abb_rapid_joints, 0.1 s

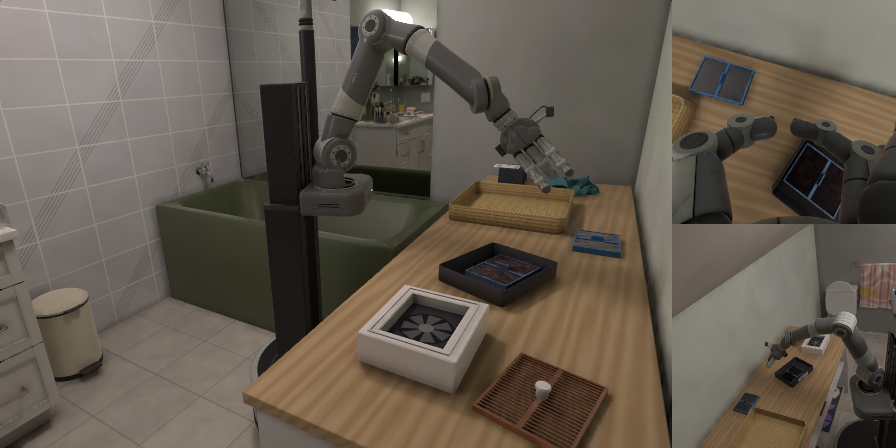R joints -31 18 -56 114 54 26 20, 681 -176 244, 66 -13 -74, -12 -99 7, 13, tips 0 -20 158, 30 124 157, 0 17 160, -30 123 159. Torso joints 684. Base. Camera 375 -1368 509, -22 92 -33, 98 22 -3
MoveAbsJ [-31.1,18.4,-56.3,113.8,54.5,26.3,19.7], vmax, fine, tool0;
g_MoveTo 13.0;
Set_thumb [0.0,-19.6,158.2];
Set_index [30.3,124.2,157.2];
Set_middle [0.0,16.7,160.3];
Set_ring [-30.3,122.7,158.8];
Set_torso [684.4];
Set_base [0.0,0.0,0.0];

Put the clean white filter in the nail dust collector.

MoveAbsJ [-32.7,19.0,-57.6,113.8,55.7,26.8,18.6], vmax, fine, tool0;
g_MoveTo 12.9;
Set_thumb [0.0,-19.7,158.2];
Set_index [30.3,123.6,157.8];
Set_middle [0.0,15.9,160.3];
Set_ring [-30.3,125.2,156.4];
Set_base [0.0,0.0,-0.2];
